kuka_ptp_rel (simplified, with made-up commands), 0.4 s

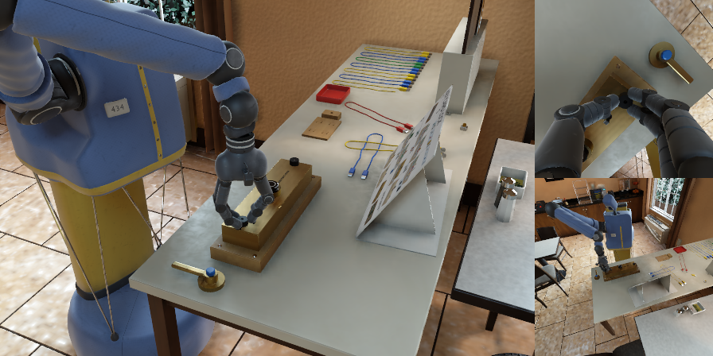R joints 133 24 -126 115 -60 28 -57, 679 -92 110, 0 -1 -100, -60 -80 1, 12, tips 0 -19 176, 15 15 178, -15 16 177. Torso joints 486. Base. Camera 1390 -781 816, -58 63 -52, 74 67 -1

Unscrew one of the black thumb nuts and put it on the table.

PTP_REL {A1 2.70, A2 -1.80, A3 -3.98, A4 0.33, A5 4.46, A6 1.29, A7 -41.33}
GRIP(0.4)
SET_torso({t1 -1.0})
